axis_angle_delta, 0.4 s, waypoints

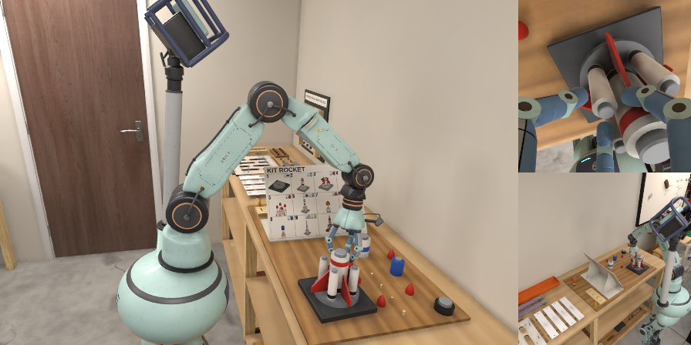R 448 -99 1004, -13 -14 -98, -70 -69 19, 38, tips 0 -27 146, 23 14 147, -23 14 146. Base. Camera -32 -922 1595, 23 91 -34, 97 -23 2

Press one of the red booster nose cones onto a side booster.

position: 1.7 -1.4 5.0; rotation: 0.16 0.02 0.99 10.9; gripper: 3.8; thumb: 0.0 0.0 0.0; index: 0.0 0.0 0.0; middle: 0.0 0.0 0.0
base: 0.0 0.0 0.0
